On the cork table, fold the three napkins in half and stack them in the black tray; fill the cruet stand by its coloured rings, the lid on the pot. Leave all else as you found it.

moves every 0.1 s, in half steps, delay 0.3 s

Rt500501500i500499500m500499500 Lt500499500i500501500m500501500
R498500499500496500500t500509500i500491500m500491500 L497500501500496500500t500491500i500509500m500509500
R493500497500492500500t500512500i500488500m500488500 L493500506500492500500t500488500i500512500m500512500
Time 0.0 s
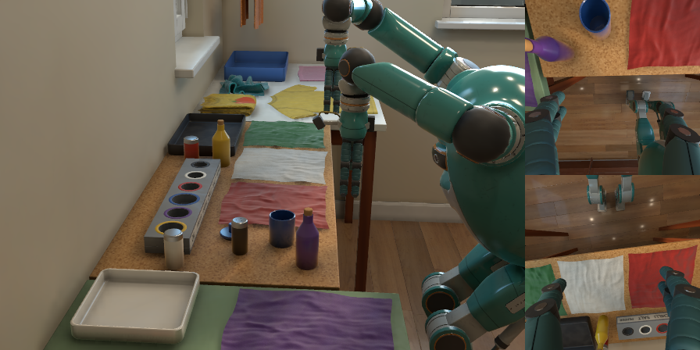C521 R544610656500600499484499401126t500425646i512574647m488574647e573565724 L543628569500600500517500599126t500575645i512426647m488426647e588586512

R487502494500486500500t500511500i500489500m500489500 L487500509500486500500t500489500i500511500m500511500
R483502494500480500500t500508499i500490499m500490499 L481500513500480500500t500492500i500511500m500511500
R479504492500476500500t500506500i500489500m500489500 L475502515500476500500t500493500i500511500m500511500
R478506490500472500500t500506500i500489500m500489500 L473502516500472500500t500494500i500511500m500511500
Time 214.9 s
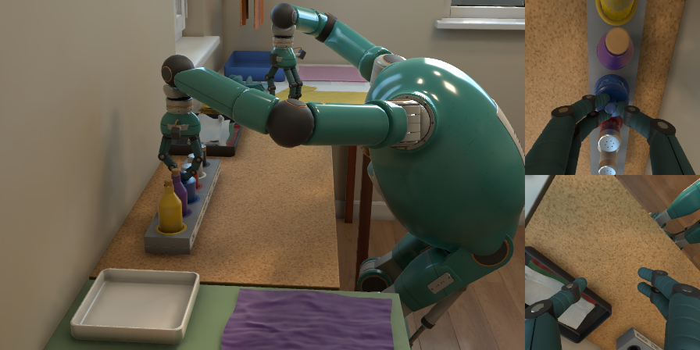C521 R514625725500600500564500423071t500455646i512543647m488543647e551585787 L451638601500600500400500509005t500512645i512488646m488492646e510595558

L500516500
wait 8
Lt500490496i500510497m500506498
Lt500499500i500501500m500501500
Lt500501500i500499500m500499500
Lt500502500i500497500m500497500
Lt500503500i500497500m500496500
Lt500508500i500493500m500488500
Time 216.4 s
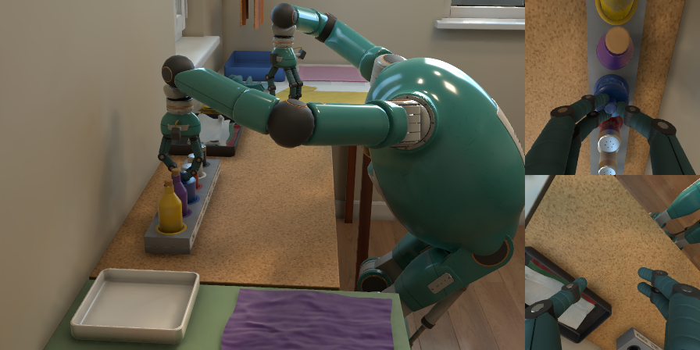C521 R514625725500600500564500423071t500455646i512543647m488543647e551585787 L451638601500600500400500509006t500513645i512487646m488492647e510595558

Lt500517501i500485501m500479501
Lt500519501i500482501m500478501
Lt500517501i500483501m500480501
L501510498t500504501i500487501m500485501
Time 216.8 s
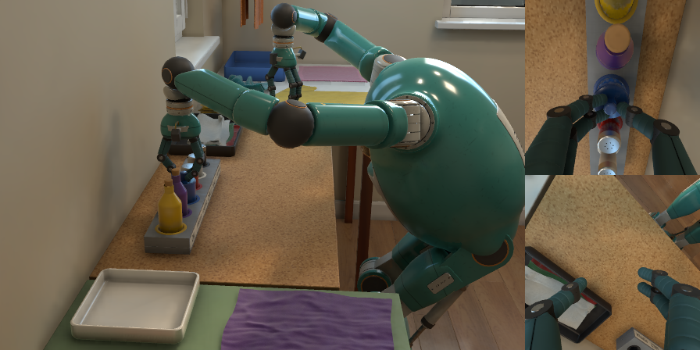C521 R514625725500600500564500423071t500455646i512543647m488543647e551585787 L451639601500600500400500509013t500516644i512484645m488487645e510595558

Lt500497500i500490501
Lt500495500m500494501
Lt500496500i500496501m500497501
Lt500507500i500489501m500490500
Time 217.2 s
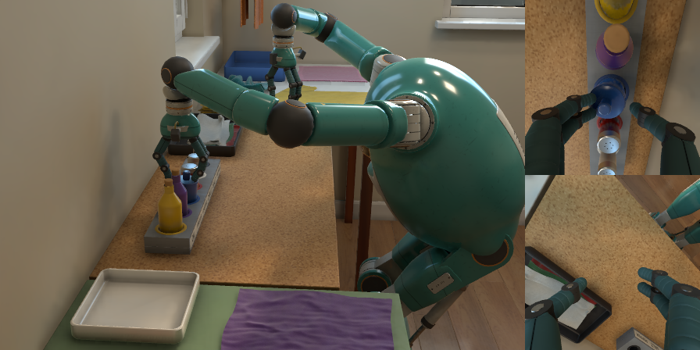C521 R514625725500600500564500423071t500455646i512543647m488543647e551585787 L451639601500600500400500509046t500532646i512469646m488469646e510595558

L500500500t500516500i500480500m500488500
L500490500t500520500i500473499m500488500
L500472500i500488499m500493500
L501460498i500502500
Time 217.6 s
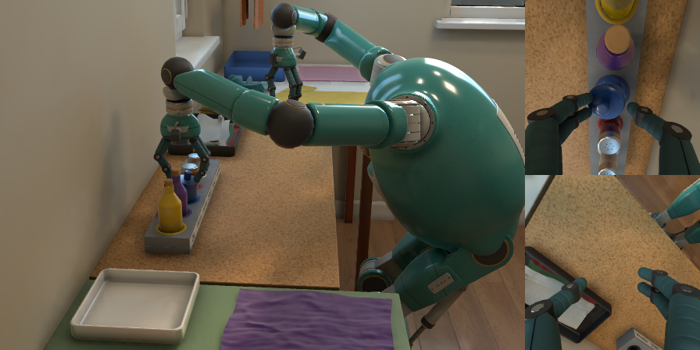C521 R514625725500600500564500423071t500455646i512543647m488543647e551585787 L451639601501600500400501509053t500532646i512462646m488461646e510595558

L507454499501498503500i500508501
L514454498501494503500i500507501
L529466494500490500500
L544482492500488500500
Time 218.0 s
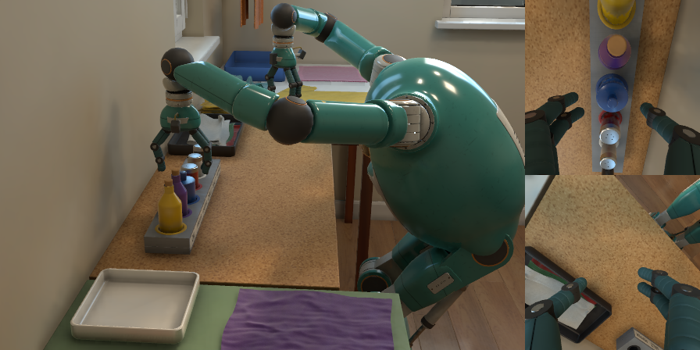C521 R514625725500600500564500423071t500455646i512543647m488543647e551585787 L452633601500600500400500509082t500548646i512447646m488452646e510594559

L552490489500488500500
L553494490501488498500
L552496489501486498500
L550500488501480498500
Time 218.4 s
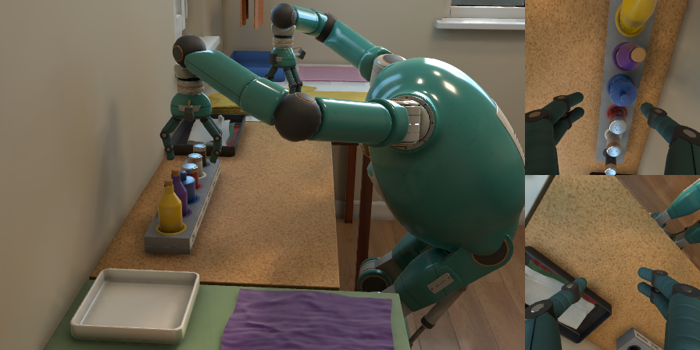C521 R514625725500600500564500423071t500455646i512543647m488543647e551585787 L459626600499600500400499501080t500549646i512452647m488452646e513591556

L550500488501476498500
L550500488500472500500
L549502490500470500500
L547504489501470498500
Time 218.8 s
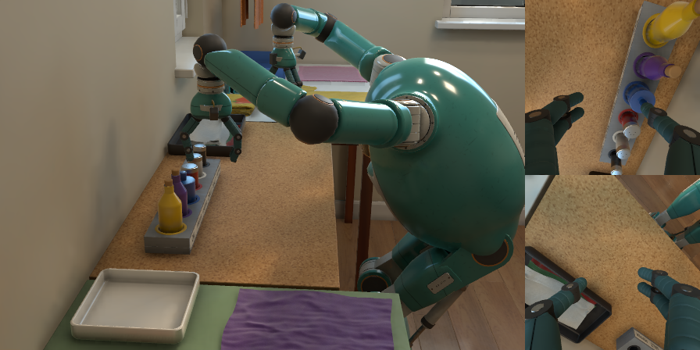C521 R514625725500600500564500423071t500455646i512543647m488543647e551585787 L470626597499600500401499488080t500549646i512452647m488452646e521590549

L545506488501472498500
L545508488501472498500
L545508488501470498500
L545508488500470500500
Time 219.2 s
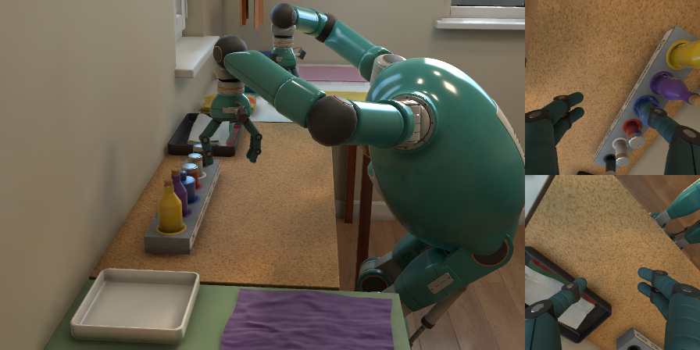C521 R514625725500600500564500423071t500455646i512543647m488543647e551585787 L481626595499600500406499467080t500549646i512452647m488452646e529589543

L543510489500474500500
L536512490500476500500
L528512491501480498500
L520508494501488498500
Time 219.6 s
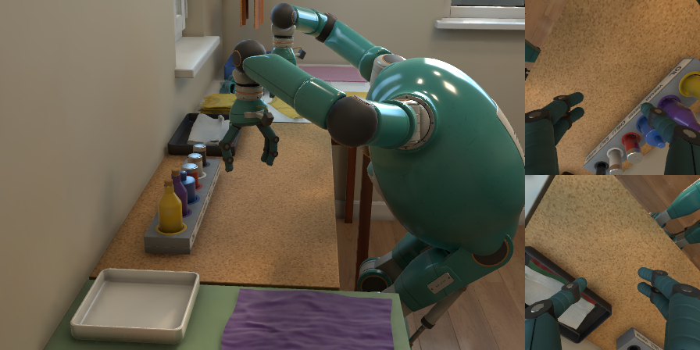C521 R514625725500600500564500423071t500455646i512543647m488543647e551585787 L491628592499600500415499447080t500549646i512452647m488452646e537588538

L511504496500494500500
hold
hold
hold
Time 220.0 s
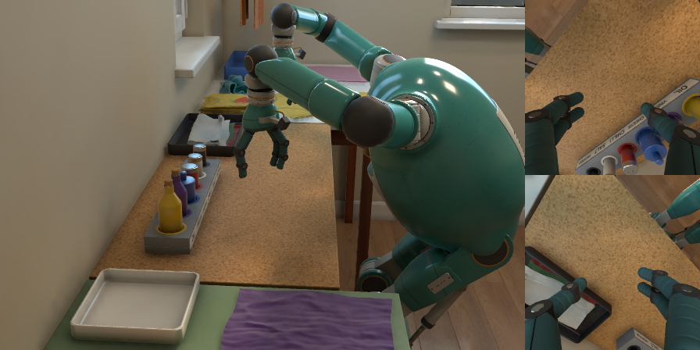C521 R514625725500600500564500423071t500455646i512543647m488543647e551585787 L496630590499600500423500437080t500549646i512452647m488452646e544587535

hold
hold
hold
hold
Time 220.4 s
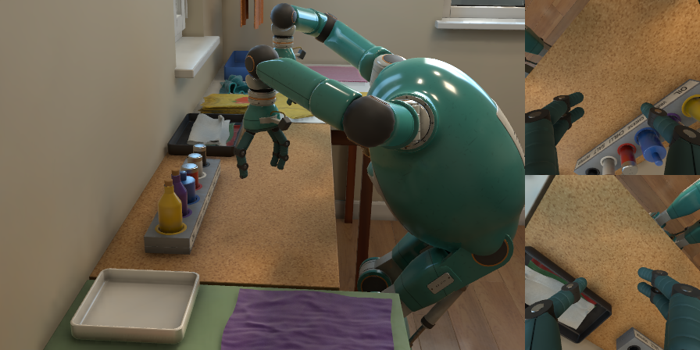C521 R514625725500600500564500423071t500455646i512543647m488543647e551585787 L496630590499600500423499436080t500549646i512452647m488452646e544587535

hold
hold
hold
hold
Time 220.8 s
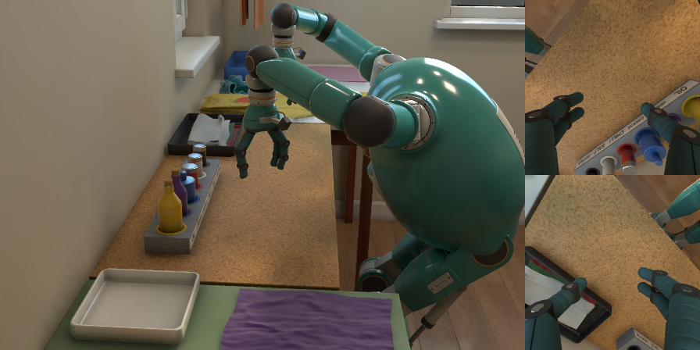C521 R514625725500600500564500423071t500455646i512543647m488543647e551585787 L496630590499600500423499436080t500549646i512452647m488452646e544587535

done
